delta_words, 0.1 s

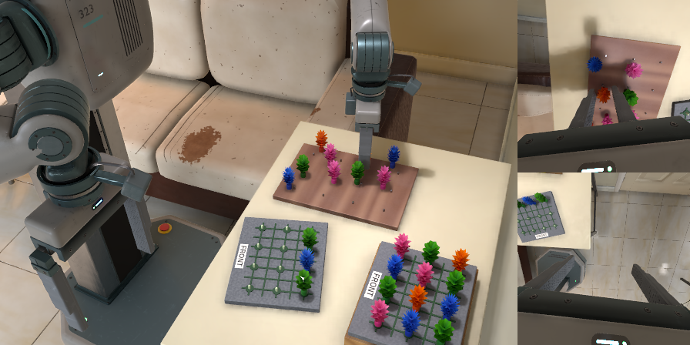R -234 595 474, 0 100 0, -49 0 -87, 128. L 174 825 965, 0 100 0, -16 0 -99, 36. Base. Camera 867, -5 66 75, 100 7 0

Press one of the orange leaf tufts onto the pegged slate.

R right 0 L right 0 tipaway 0 close 36 B500500500
